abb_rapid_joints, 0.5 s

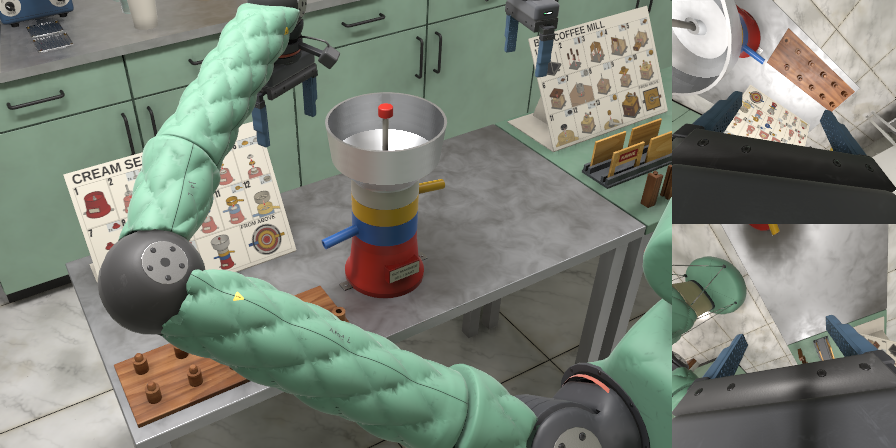R joints 134 42 -101 100 -55 103 -20, 670 -187 443, -1 0 -100, 98 -20 -1, 110. L joints 140 50 -111 98 -57 104 -109, 682 308 441, 1 -1 -100, -41 91 -1, 110. Torso joints 462. Base. Camera -320 736 1046, 71 -36 -60, -48 -88 -3
T_ROB_R: MoveAbsJ [134.1,42.4,-101.3,99.6,-54.9,103.1,-20.4], vmax, fine, tool0;
T_ROB_R: g_MoveTo 110.0;
T_ROB_L: MoveAbsJ [140.2,50.1,-110.6,98.3,-56.9,103.8,-109.3], vmax, fine, tool0;
T_ROB_L: g_MoveTo 109.6;
Set_torso [461.6];
Set_base [0.0,0.0,0.0];

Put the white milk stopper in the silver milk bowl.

T_ROB_R: MoveAbsJ [134.1,42.5,-101.3,99.5,-54.9,103.1,-20.4], vmax, fine, tool0;
T_ROB_L: MoveAbsJ [140.6,55.3,-111.6,99.3,-59.7,105.6,-113.0], vmax, fine, tool0;
T_ROB_L: g_MoveTo 110.0;
Set_base [0.0,0.1,0.0];
